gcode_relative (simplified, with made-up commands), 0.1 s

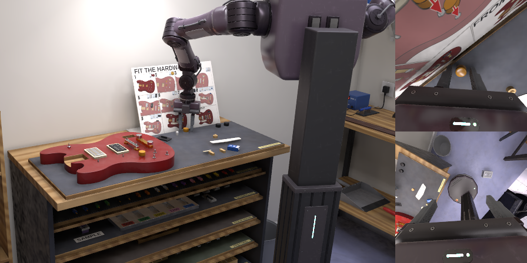R 305 -192 438, 0 1 -100, -51 -86 -1, 110. L 529 299 31, 0 0 -100, -33 -94 0, 38. Base. Camera -1466 696 714, 92 -21 -32, -20 -98 5

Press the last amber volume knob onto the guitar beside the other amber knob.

T2 G91 G1 X-0.1 Y0.0 Z0.0 A0.2 B-0.4 C0.5 S0.0
